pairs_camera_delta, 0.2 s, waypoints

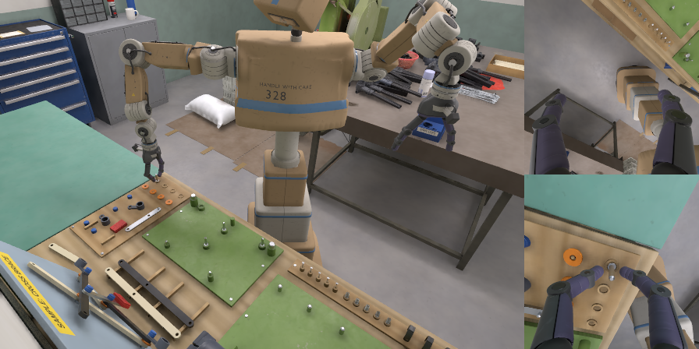R -449 8 1392, -3 79 61, 39 -55 74, 22, tips 0 -20 146, 0 19 147. L 430 -76 878, -3 79 61, -100 -1 -3, 126, tips 0 75 146, 0 -74 147. Base. Camera 900, 3 -79 -61

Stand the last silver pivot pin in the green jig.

R: position x=+0 y=+0 z=+0 grip=-7 thumb thumb_x=+0 thumb_y=+4 thumb_z=+1 index index_x=+0 index_y=-6 index_z=+0 | L: rotation rx=-0.1 ry=+0.0 rz=+0.0 | base forward=+0 left=+0 turn_left=+0.0
